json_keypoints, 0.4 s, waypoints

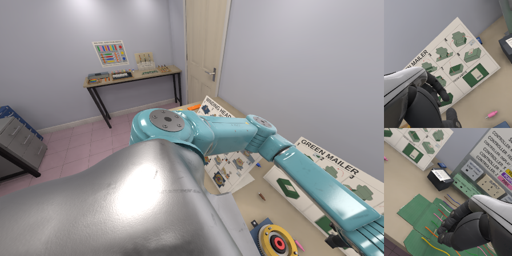R 330 -351 164, 4 6 -100, 98 18 5, 0, tips 16 43 124, 23 53 125, 6 50 125. L 449 56 252, 0 0 -100, -94 -35 0, 7, tips 18 -31 106, 18 -63 108, 6 -44 74. Base. Head 75 41. Camera 50 81 714, 19 73 -66, 97 -25 0
{"right": {"points": [325.8, -358.0, 283.3, 320.4, -352.3, 163.2, 340.1, -348.7, 164.1], "thumb": [15.7, 43.1, 124.2], "index": [23.5, 52.7, 125.3], "middle": [5.7, 50.0, 124.9]}, "left": {"points": [448.7, 55.8, 372.2, 436.4, 50.9, 252.1, 462.0, 60.5, 252.2], "thumb": [17.7, -30.8, 106.3], "index": [18.3, -62.8, 107.8], "middle": [6.3, -43.6, 74.0]}, "base": [0.0, 0.0, 0.000], "head": [1.317, 0.720]}

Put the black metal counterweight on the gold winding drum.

{"right": {"points": [326.2, -357.3, 283.7, 320.7, -351.8, 163.6, 340.4, -348.2, 164.5], "thumb": [14.9, 45.7, 123.5], "index": [23.8, 50.8, 124.3], "middle": [6.1, 49.1, 124.0]}, "left": {"points": [448.8, 56.3, 371.9, 436.5, 51.3, 251.8, 462.6, 61.2, 252.0], "thumb": [17.8, -30.8, 106.3], "index": [18.3, -62.7, 107.7], "middle": [6.3, -43.7, 74.1]}, "base": [52.3, -87.6, 0.211], "head": [1.315, 0.719]}
